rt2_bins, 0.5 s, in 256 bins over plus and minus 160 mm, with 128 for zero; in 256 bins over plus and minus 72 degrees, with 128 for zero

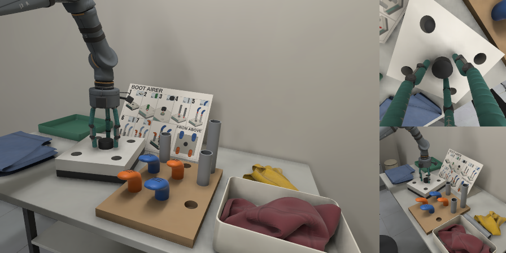R 610 -59 92, -1 -1 -100, -3 -100 1, 69. Base. Camera -56 -584 430, 91 28 -30, 32 -94 8

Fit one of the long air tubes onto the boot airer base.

0 132 104 164 124 127 140 123 128 128 128
